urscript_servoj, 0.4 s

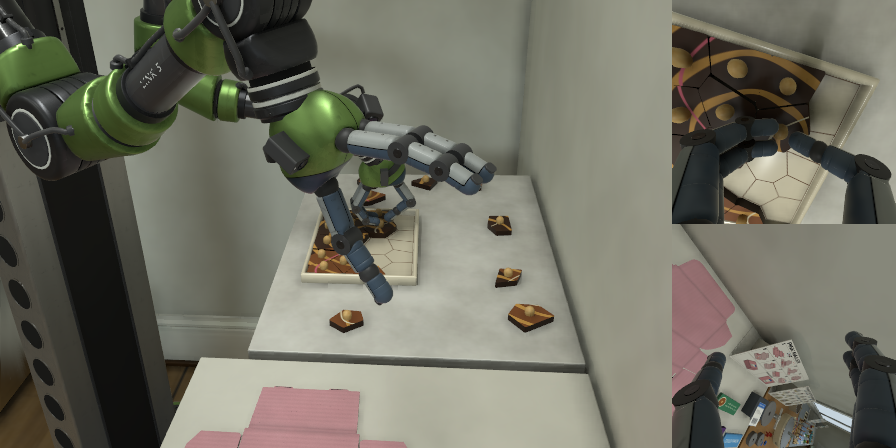R joints 1 34 92 0 -108 -1, 775 -233 417, 85 -1 -53, 53 1 85, 126, tips 0 -75 146, 12 74 147, -12 74 147. L joints 30 -18 97 -10 -41 -166, 351 394 25, -3 1 -100, 78 62 -1, 9, tips 0 13 128, 12 -14 131, -12 -13 130. Torso joints 796. Base. Camera 1006 -660 687, -52 71 -47, 82 57 -4
servoj([0.0179, 0.5920, 1.6042, -0.0056, -1.8812, -0.0165]) # right
rq_move(0) # right
set_thumb([0.000, -0.075, 0.146]) # right
set_index([0.012, 0.074, 0.147]) # right
set_middle([-0.012, 0.074, 0.147]) # right
servoj([0.5219, -0.3069, 1.6971, -0.1786, -0.7169, -2.9047]) # left
rq_move(236) # left
set_thumb([0.000, 0.013, 0.128]) # left
set_index([0.012, -0.014, 0.131]) # left
set_middle([-0.012, -0.013, 0.130]) # left
set_torso([0.796])
set_base([0.000, 0.000, 0.0000])

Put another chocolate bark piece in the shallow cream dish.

servoj([0.0178, 0.5924, 1.6030, -0.0057, -1.8805, -0.0164]) # right
servoj([0.5171, -0.2836, 1.8585, -0.1890, -0.9093, -2.8830]) # left
rq_move(213) # left
set_thumb([0.000, 0.019, 0.129]) # left
set_index([0.012, -0.019, 0.131]) # left
set_middle([-0.012, -0.018, 0.131]) # left
set_base([0.000, 0.000, -0.0002])
